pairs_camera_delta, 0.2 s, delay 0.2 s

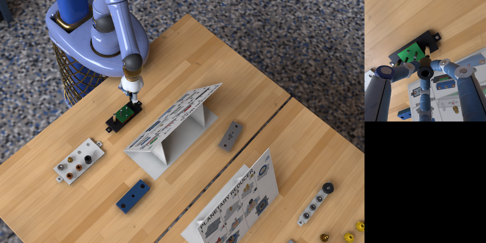R -210 -113 1795, -11 44 89, 96 27 -2, 22, tips 0 -18 146, 17 9 146, -17 10 146. Base. Camera 1734, 11 -43 -90

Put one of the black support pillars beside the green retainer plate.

position x=+3 y=-6 z=+7 rotation rx=+0.6 ry=+0.1 rz=+0.0 grip=-15 thumb thumb_x=+0 thumb_y=+12 thumb_z=-5 index index_x=-17 index_y=-8 index_z=-9 middle middle_x=+16 middle_y=-9 middle_z=-9 | base forward=+0 left=+0 turn_left=+0.0
